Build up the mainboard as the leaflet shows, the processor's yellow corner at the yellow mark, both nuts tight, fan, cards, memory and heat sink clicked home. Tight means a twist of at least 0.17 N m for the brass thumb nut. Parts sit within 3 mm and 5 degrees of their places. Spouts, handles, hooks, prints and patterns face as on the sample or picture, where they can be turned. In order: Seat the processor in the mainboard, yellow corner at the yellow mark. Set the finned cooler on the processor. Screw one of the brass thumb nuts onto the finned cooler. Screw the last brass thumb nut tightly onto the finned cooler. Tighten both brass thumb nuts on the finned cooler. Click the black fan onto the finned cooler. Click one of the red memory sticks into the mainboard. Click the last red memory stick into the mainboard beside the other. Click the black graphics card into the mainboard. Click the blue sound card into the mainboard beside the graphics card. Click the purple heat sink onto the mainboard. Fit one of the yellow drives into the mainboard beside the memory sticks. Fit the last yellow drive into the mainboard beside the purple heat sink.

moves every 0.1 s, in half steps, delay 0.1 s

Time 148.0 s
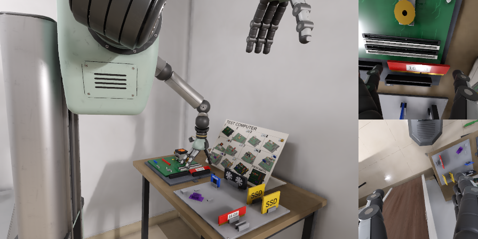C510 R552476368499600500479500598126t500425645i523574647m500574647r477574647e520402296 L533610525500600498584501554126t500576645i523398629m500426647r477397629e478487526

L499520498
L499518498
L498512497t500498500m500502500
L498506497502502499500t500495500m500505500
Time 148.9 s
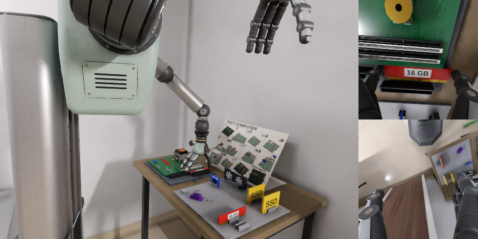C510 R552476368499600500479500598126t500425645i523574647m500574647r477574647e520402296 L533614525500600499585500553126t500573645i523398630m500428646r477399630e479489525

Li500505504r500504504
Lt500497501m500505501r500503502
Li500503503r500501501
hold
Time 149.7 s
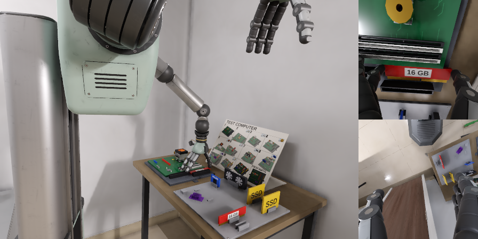C510 R552476368499600500479500598126t500425645i523574647m500574647r477574647e520402296 L533614525500600499585501553125t500572645i523404634m500429646r477403634e480489525

Lt500502500m500499500
Lm500499500r500499500
Lt500502500m500498500
hold
Lr500498498
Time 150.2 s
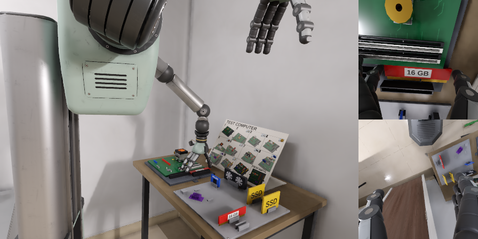C510 R552476368499600500479500598126t500425645i523574647m500574647r477574647e520402296 L533614525500600499585501553126t500576645i523403633m500426646r477401632e480489525

Lr500496497
Lr500501501
L499500498498500501500i500500501
L500502497r500504503
L500504497500500503500i500501501r500502501
L499504496500500503500t500497500i500496496m500503500r500497497
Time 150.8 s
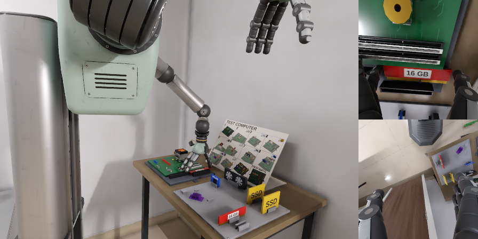C510 R552476368499600500479500598126t500425645i523574647m500574647r477574647e520402296 L533614525499600498585502553126t500576645i523402633m500426646r477401632e481490524

L499502496500500503500t500494500m500506500r500496497
L499500498t500496501m500502501
Lt500497502i500500501m500506503r500501501
Lt500498502i500504503r500503503
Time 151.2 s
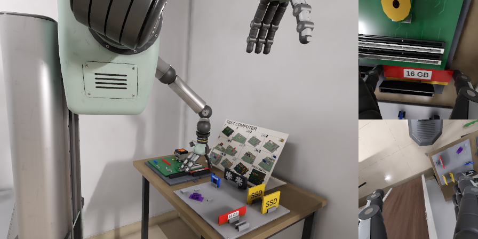C510 R552476368499600500479500598126t500425645i523574647m500574647r477574647e520402296 L534615525497600497585504553126t500574644i523398630m500426645r477397629e482491524

Lt500496501i500505504m500509502r500504503
Li500505504m500508502r500504503
hold
Li500504503r500506504
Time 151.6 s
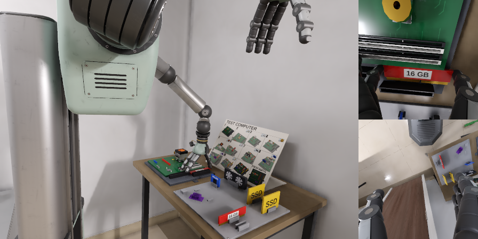C510 R552476367499600500479500598126t500425645i523574647m500574647r477574647e520402296 L533615525497600497584504553126t500574645i523402633m500428646r477402633e482491524

hold
Lt500496502i500505504r500505504
hold
L502500496
L502500493
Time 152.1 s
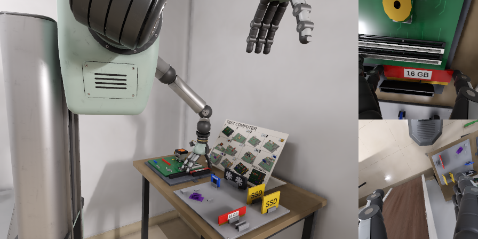C510 R552476367499600500479500598126t500425645i523574647m500574647r477574647e520402296 L533615525496600497584505554126t500574645i523404634m500428646r477405635e483491524

L502500493
L502500493t500497501i500502502m500505502
Lt500499500i500501500m500502500r500499500
Lt500501500i500499499m500499500r500499499
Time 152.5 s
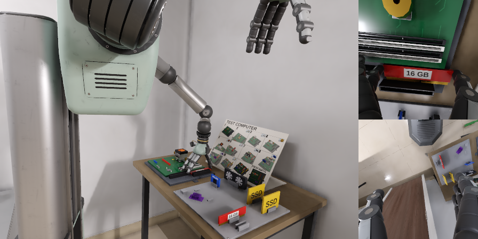C510 R552476368499600500479500598126t500425645i523574647m500574647r477574647e520402296 L534615524497600497584504554126t500574645i523404635m500427646r477407637e483491524

Li500498498
Lt500501500i500498499
Lt500501500m500499500
hold
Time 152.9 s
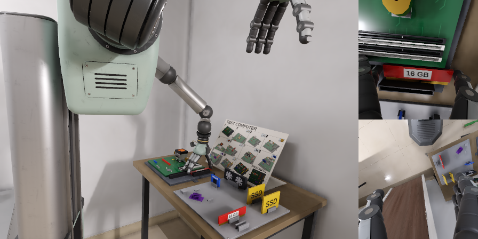C510 R552476368499600500479500598126t500425645i523574647m500574647r477574647e520402296 L534615524497600497584504554126t500575644i523405636m500426646r477406636e483491524

Li500498498
hold
L498498497502500499500i500498498
Lt500497501i500493494m500504501r500491493
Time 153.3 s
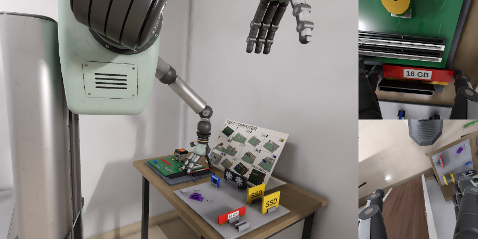C510 R552476368499600500479500598126t500425645i523574647m500574647r477574647e520402296 L534615524497600498584503554126t500576644i523404634m500425646r477406636e483491524

Lt500494501m500507501
L499498498499502498500m500507501
Lt500497501i500499499m500505502r500498499
Li500504503m500506503r500502502
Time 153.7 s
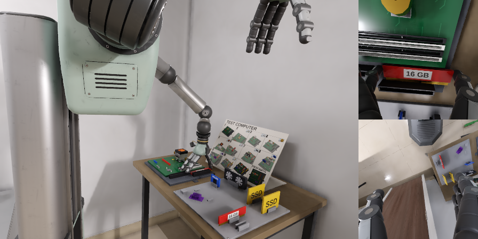C510 R552476368499600500479500598126t500425645i523574647m500574647r477574647e520402296 L534615524498600497585503553126t500574644i523398629m500427645r477397629e482491524

Li500506505m500507503r500504503
L499498498502498499500r500504503
L499498498i500504504m500506502
Lt500497502i500505504r500505504
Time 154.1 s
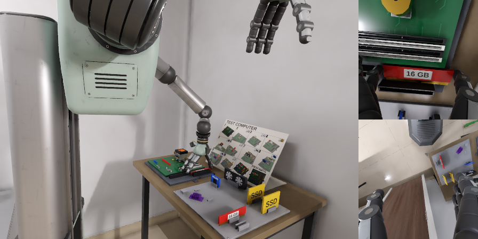C510 R552476368499600500479500598126t500425645i523574647m500574647r477574647e520402296 L534615524498600498584503554126t500575644i523402633m500427646r477402633e482491524

hold
Li500501501r500504503
L499498498503500500500i500501501
L499496496511500507500
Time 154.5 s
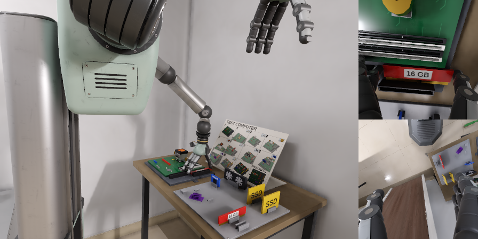C510 R552476368499600500479500598126t500425645i523574647m500574647r477574647e520402296 L534615524498600498584503554126t500575645i523404635m500427646r477407637e482491524

L499494493520500512500i500499499r500501500
L501492492525500516500
L504490492528500516500e564504471
L505490491528500516500i500501500
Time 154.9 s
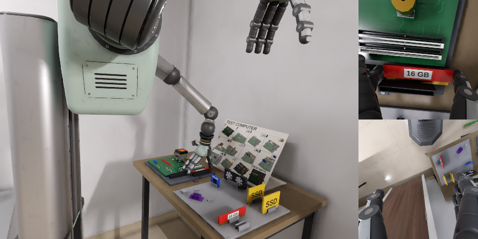C510 R552476368499600500479500598126t500425645i523574647m500574647r477574647e520402296 L535614523487598515584503554126t500575645i523404635m500427646r477408637e492491520

L503488490524500514500
L501488492515500509500i500503502
L502486493
L501486492
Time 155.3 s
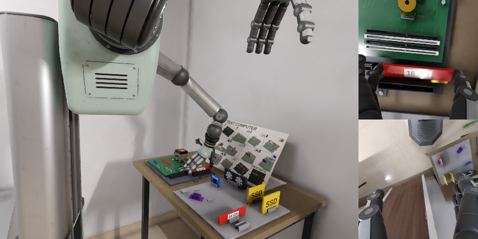C510 R552476367499600500479500598126t500425645i523574647m500574647r477574647e520402296 L536612522480594526584502555126t500574645i523407636m500429647r477408637e499492516

L501486492
L501488492497500500500t500498500
L504488492t500501499i500490492m500498499r500490492
L502492493499500498500t500498499m500500499
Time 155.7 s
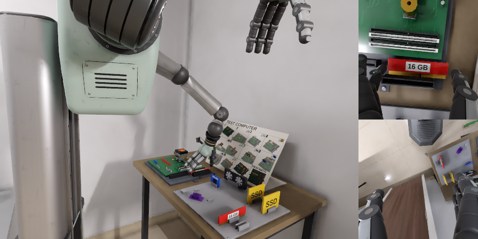C510 R552476368499600500479500598126t500425645i523574647m500574647r477574647e520402296 L536609521480595525584503555121t500571646i523406636m500432648r477406636e499491516

Lt500498499
Lt500498500m500499500r500496497
Lt500498500i500502502m500504501r500499500
Lt500504499i500499500m500496499
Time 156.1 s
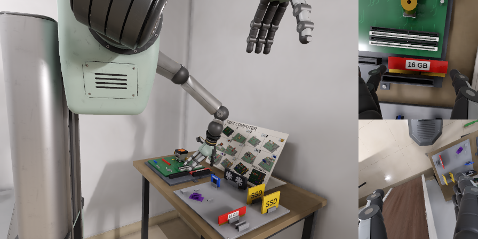C510 R552476368499600500479500598126t500425645i523574647m500574647r477574647e520402296 L536609521481595525584503555120t500570646i523398629m500432647r477397629e498491517

L497498500496500498500t500506499m500494499r500500501
L496500501491500495500
L494502505485500491500
L492504506480500488500r500499499
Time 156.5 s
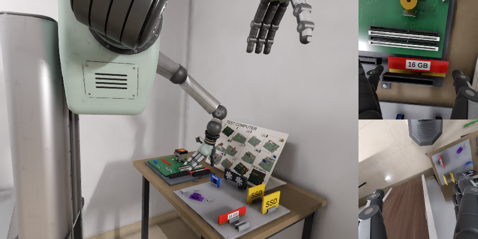C510 R552476367499600500479500598126t500425645i523574647m500574647r477574647e520402296 L536610521484597519584503554126t500575645i523398630m500426646r477399630e494490519

L491506507477500483500
L491508507477500483500
L492506506479500486500
L498504504484500489500
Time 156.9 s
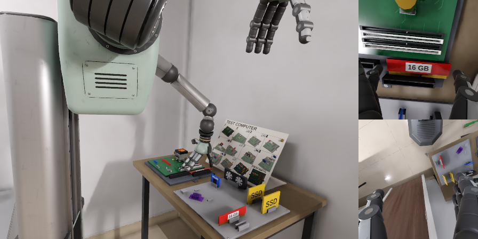C510 R551475368499600500479500598126t500425645i523574647m500574647r477574647e520402296 L535612522496600502584503554126t500576644i523398630m500426646r477398630e484489524

L497506502488500491500
L496508501492500496500
L497512500496500498500
L500512497t500496500m500503500r500499499
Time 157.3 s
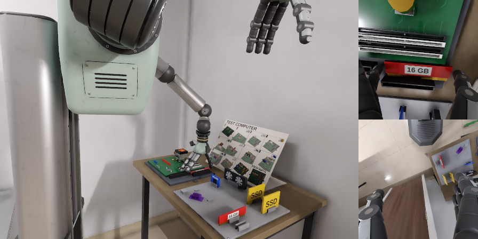C510 R552476368499600500479500598126t500425645i523574647m500574647r477574647e520402296 L535614523499600496584503554126t500576644i523398630m500426646r477398630e481490524

L498506497500502500500t500494500m500506500
Lt500495500m500501500
Lt500497502i500500499m500507503r500500499
Lt500498502i500502502r500501501
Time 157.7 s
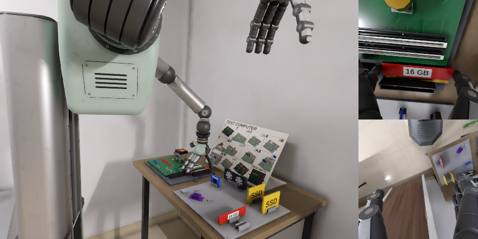C510 R552476368499600500479500598126t500425645i523574647m500574647r477574647e520402296 L535615523499600495585503553126t500573644i523399631m500425645r477400631e482490524

Lt500496501i500503502m500511503r500502502
Lt500495501i500502501m500509502r500501501
hold
Li500504503r500501501
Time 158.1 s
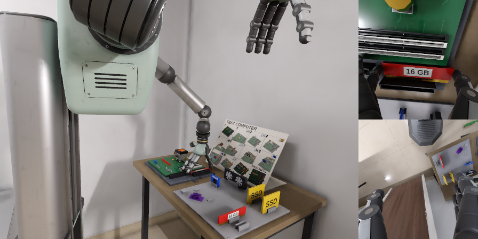C510 R552476368499600500479500598126t500425645i523574647m500574647r477574647e520402296 L534615523499600495585503553126t500573644i523403633m500427645r477402633e482490524

hold
hold
L497490500503500500500i500503502m500509503r500501501
L497480500507500502500t500495502i500503502m500510503r500502501
L497478500509498505500i500503502
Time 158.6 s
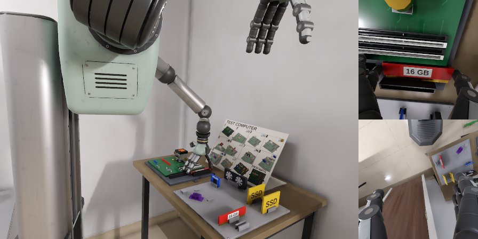C510 R552476368499600500479500598126t500425645i523574647m500574647r477574647e520402296 L534614523499600497585503553125t500572644i523407637m500429646r477403634e482490524

L499482496512500506500t500495502i500503502r500501501
L501484494515500509500m500503501r500505503
L499486493517500512500t500501499i500488491m500497498r500493494
L499490496i500488491m500498499r500493494
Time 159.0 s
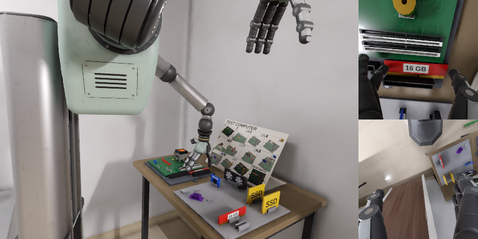C510 R552476368499600500479500598126t500425645i523574647m500574647r477574647e520402296 L534611523493600506584503554113t500568646i523410638m500437648r477406636e486489523

L498494497504500502500t500498500i500494496m500503500r500496497
L496498498t500500499i500496497m500498499r500496497
hold
hold
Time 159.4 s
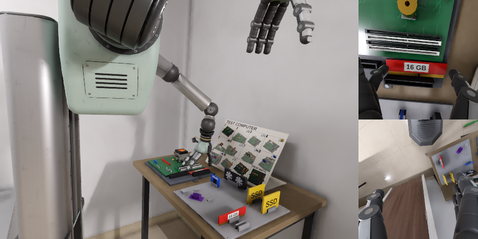C510 R552476368499600500479500598126t500425645i523574647m500574647r477574647e520402296 L534610523491599509584503554114t500568646i523399631m500436647r477399630e486489523

Li500498498
Lt500502500m500497500
L498500497498500497500t500505500m500494500
L498502497494500495500t500507500m500493500
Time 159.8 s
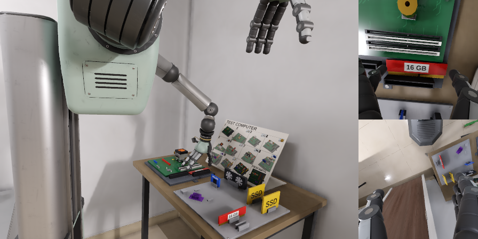C510 R552476368499600500479500598126t500425645i523574647m500574647r477574647e520402296 L534610523491599509584503554119t500569645i523399631m500432646r477397629e486489523

L496504498491500495500
L496506498489500493500
L498508497489500493500
L498510497492500493500
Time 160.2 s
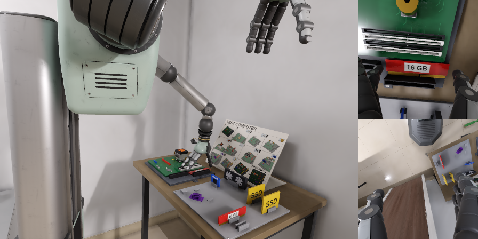C510 R552476368499600500479500598126t500425645i523574647m500574647r477574647e520402296 L534612523495600502584503554126t500576645i523399631m500427647r477397629e482489524

L498514497
L498514497499500498500t500497500i500498498m500501500
Lt500495500m500504500
L498502497500502500500t500495500m500499500
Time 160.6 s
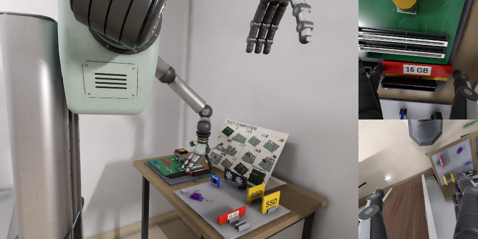C510 R552476368499600500479500598126t500425645i523574647m500574647r477574647e520402296 L534614522497600499584503554126t500574645i523400631m500427647r477397629e482490524

L498502497t500498500m500501500
L499502498t500498501i500499499m500505502r500502502
L504500505502498499500t500499501i500501500r500503503
L513500510i500501501r500504503
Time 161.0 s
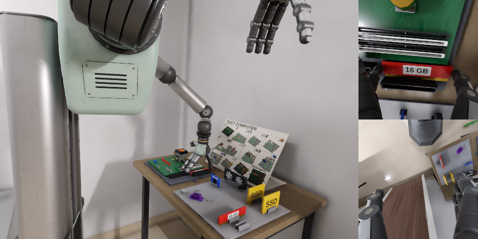C510 R552476368499600500479500598126t500425645i523574647m500574647r477574647e520402296 L534615522497600498585504553126t500572645i523400632m500426646r477398630e483491524

L521500514
L525500516i500499499r500502502
L528500516r500504503
L527500515
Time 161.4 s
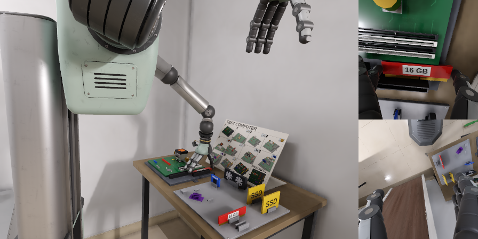C510 R552476367499600500479500598126t500425645i523574647m500574647r477574647e520402296 L539615526497600499584504554126t500572645i523402633m500426646r477401633e487492522

L527500515i500502501r500503502
L527500515i500503502r500504503
L523500513i500503502r500505504
L520500510
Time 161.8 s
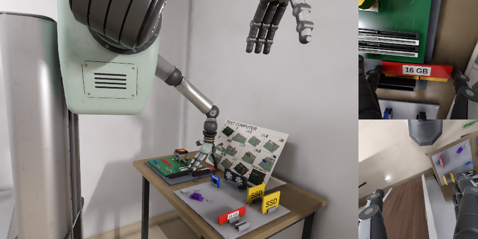C510 R552476368499600500479500598126t500425645i523574647m500574647r477574647e520402296 L544615529497600498584504553126t500572645i523404635m500426646r477401632e492493519

hold
hold
Lr500504503
hold
L499498498500500500500
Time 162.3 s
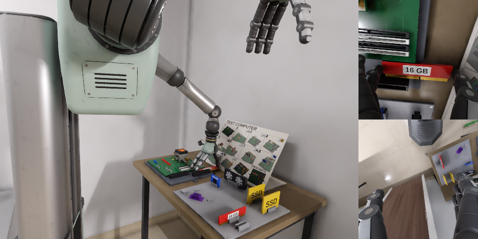C510 R552476367499600500479500598126t500425645i523574647m500574647r477574647e520402296 L546615530497600498585504553126t500572645i523405635m500427646r477402633e493493519

hold
Lm500507502
Lm500506502
Lm500504501
Lt500499500m500501500r500501501
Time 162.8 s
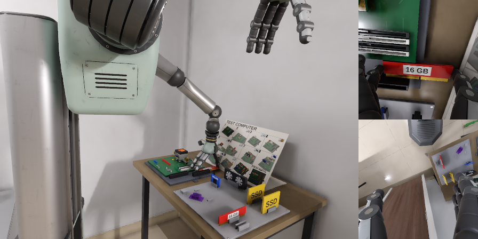C510 R552476368499600500479500598126t500425645i523574647m500574647r477574647e520402296 L546615530496600498585505553126t500573645i523405635m500428647r477403634e494493518

Lt500501500m500499500r500499500
Lm500499500
Lm500499500r500500499
Lt500501500r500501501
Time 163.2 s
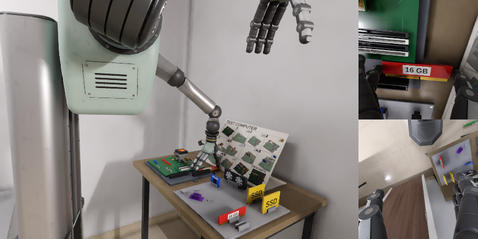C510 R552476368499600500479500598126t500425645i523574647m500574647r477574647e520402296 L546615530496600498585505553126t500574645i523405635m500426646r477402633e494493518

L498496497m500500501
L500488497r500499499
L500478497502498496500
L492462493t500501500i500498498m500501500r500497497
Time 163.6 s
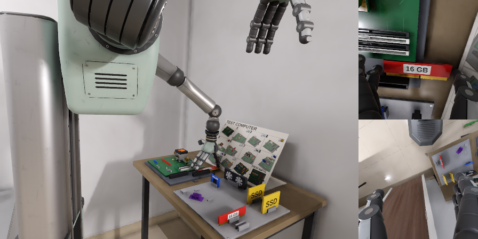C510 R552476368499600500479500598126t500425645i523574647m500574647r477574647e520402296 L546612530497600498584503554126t500574645i523405635m500425647r477404635e492492520

L483450491502500499500i500495496
L483456488i500494495r500493494
L487470490i500495496r500493494
L494486495i500496497
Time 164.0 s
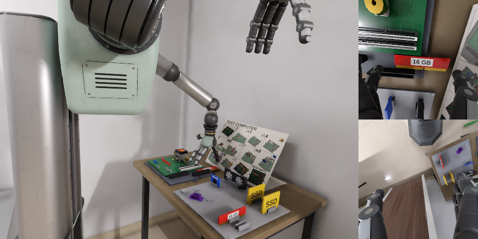C510 R551475368499600500479500598126t500425645i523574647m500574647r477574647e520402296 L543604528498600499584502554126t500575645i523400631m500426647r477400632e486487523

Lr500497497
Lr500499499
hold
Lr500498498
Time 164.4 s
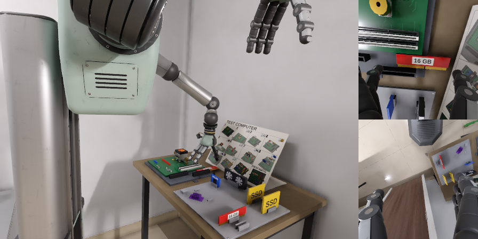C510 R552476368499600500479500598126t500425645i523574647m500574647r477574647e520402296 L543604528498600499584503554126t500575645i523397629m500426646r477399631e486487523

hold
hold
hold
hold
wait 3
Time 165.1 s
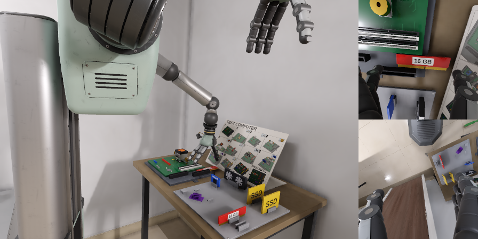C510 R552476368499600500479500598126t500425645i523574647m500574647r477574647e520402296 L543604528498600499584503554126t500575645i523397629m500426646r477399631e486487523

hold
L498494497500496500500t500498500m500502500r500498498
L499492498500492500500t500494500m500506500
L500490497502482499500t500491500m500509500
L500490497500474500500t500490500m500510500
L500492497500470500500t500490500m500510500
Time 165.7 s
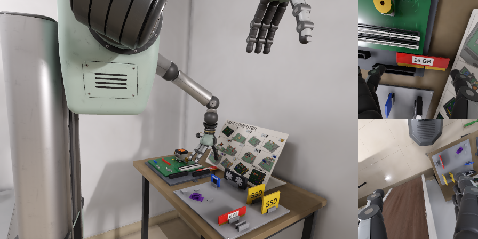C510 R552476368499600500479500598126t500425645i523574647m500574647r477574647e520402296 L543603528498600499579502562117t500568645i523398629m500434647r477400631e485487524

L502492499500466500500t500491500m500510500
L500492500500464500500t500493500m500511500
L502490499500464500500t500494500m500511500
L502490499500464500500t500494500m500512500
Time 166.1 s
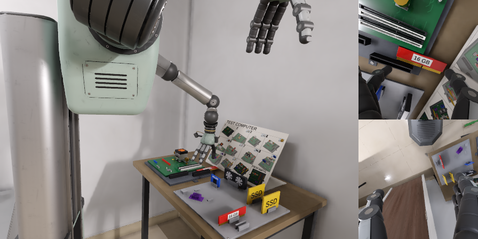C510 R552476368499600500479500598126t500425645i523574647m500574647r477574647e520402296 L544601529498600498560503580095t500559646i523398629m500446647r477400631e484487524

L502492499500466500500t500493499m500512495
L500492500500466500500t500492499m500512490
L502492499502464499500t500492500m500511487
L502492499502464499500t500492497
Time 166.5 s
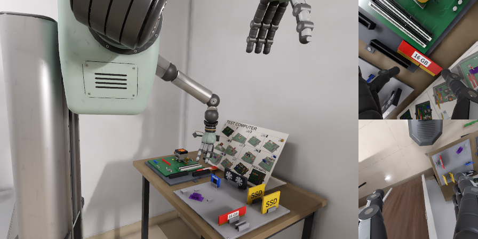C510 R552476368499600500479500598126t500425645i523574647m500574647r477574647e520402296 L545600529499600498537503593071t500551645i523398629m500462640r477400631e483488524

L500492497500466500500t500491494m500503493
L500492497500466500500t500490491m500503496
L502494499502466499500t500490489m500502498
L502494499502466499500e507498499
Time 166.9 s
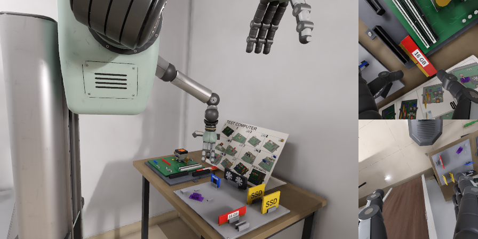C510 R552476368499600500479500598126t500425645i523574647m500574647r477574647e520402296 L545599529500600498511502599054t500540639i523398629m500468631r477400631e482488524

L500496497500464500500
L503498498502466499500t500499496
L502502499503466500500t500498497
L502504499501466502500t500499502m500504499r500498498
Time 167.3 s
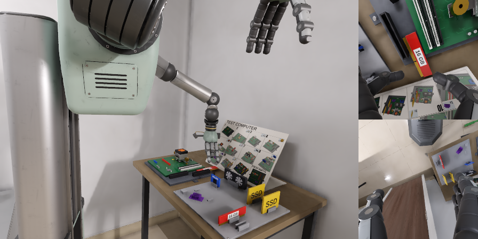C510 R552476368499600500479500598126t500425645i523574647m500574647r477574647e520402296 L546599529501600499484501599048t500534630i523398629m500469631r477400631e483488524

L500508497500464500500t500494501i500505504m500511496r500501500
L502516499502466499500t500499499i500500499m500499500r500498498
L502526499503466500500i500499499r500496496
L500542497501470502500m500494502r500494494
